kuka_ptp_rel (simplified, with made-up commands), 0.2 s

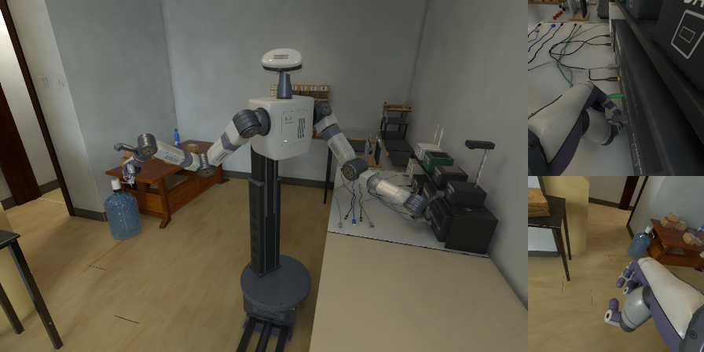R joints -44 15 103 109 8 -106 87, -193 -694 241, 5 -33 -94, -99 -13 0, 11, tips 17 28 106, 17 66 108, 7 43 74, -10 40 66, -21 39 59. L joints 39 6 -10 45 -38 -96 155, 622 412 40, 41 46 -79, 75 -66 0, 2, tips 11 -36 122, 16 -60 125, 7 -45 63, -10 -43 56, -22 -42 51. Torso joints 786. Base. Camera 1029 -828 719, -75 54 -39, 59 81 -1

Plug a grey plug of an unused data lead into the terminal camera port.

R: PTP_REL {A1 -0.01, A2 0.02, A3 0.03, A4 -0.15, A5 0.03, A6 0.10, A7 -0.04}
R: GRIP(11.6)
L: PTP_REL {A1 -0.16, A2 0.01, A3 0.00, A4 0.97, A5 -0.06, A6 -0.63, A7 -0.46}
L: GRIP(0.0)
